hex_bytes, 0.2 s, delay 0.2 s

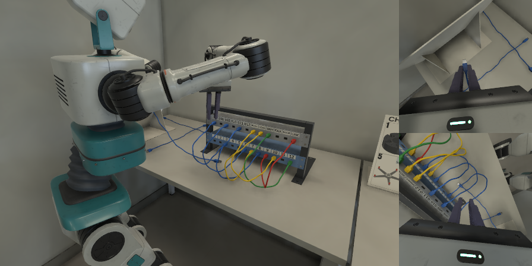R 55 284 926, -3 99 17, -98 0 -18, 20. L -262 320 1193, -17 87 47, 93 -1 36, 13. Base. Camera 530, 0 36 93, 100 0 0

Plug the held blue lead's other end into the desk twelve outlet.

6A98D697D80494850BD179087936F06CA7F3A18FFB800800800
